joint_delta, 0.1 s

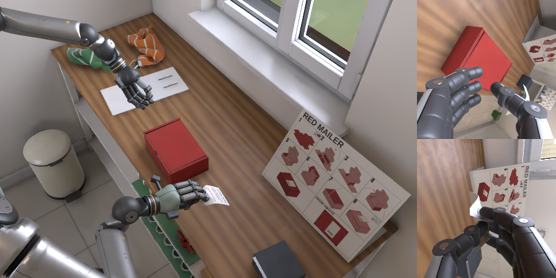R joints 31 50 -87 118 82 -54 23, 561 -284 189, 91 -24 -34, 33 -8 94, 0, tips 0 -6 144, 23 0 145, 0 7 147, -23 2 145. L joints 91 40 -114 77 -29 27 -108, 678 139 203, 20 -64 -74, 31 -68 67, 12, tips 0 15 145, 23 -14 146, 0 -15 147, -23 -14 146. Torso joints 836. Base. Camera 162 -759 1176, 44 48 -76, 74 -67 0

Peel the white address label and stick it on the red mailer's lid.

R432383623462492520389500t500504498i500500500m500492497r500500500 L484490503480525522477501t500500500i500499500m500500500r500500500 B500500500
